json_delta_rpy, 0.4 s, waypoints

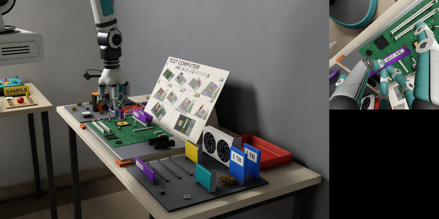R 467 47 142, 4 -1 -100, 99 -15 4, 3, tips 0 -8 145, 92 -30 144, 5 9 146, -6 9 146, -96 -31 142. Base. Camera -219 -1173 555, 58 76 -29, 80 -60 0

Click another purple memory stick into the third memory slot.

{"arm": {"position": {"x": 12.2, "y": 99.1, "z": -2.1}, "rotation": {"roll": 0.2, "pitch": -0.6, "yaw": 0.0}, "grip": 0.21, "thumb": {"thumb_x": 0.0, "thumb_y": 35.0, "thumb_z": -32.0}, "index": {"index_x": -3.0, "index_y": 0.7, "index_z": 1.6}, "middle": {"middle_x": -18.7, "middle_y": -27.5, "middle_z": -28.7}, "ring": {"ring_x": 20.1, "ring_y": -28.9, "ring_z": -29.0}, "little": {"little_x": 4.9, "little_y": 1.7, "little_z": 2.1}}, "base": {"forward": 0.2, "left": 0.1, "turn_left": 0.0}}
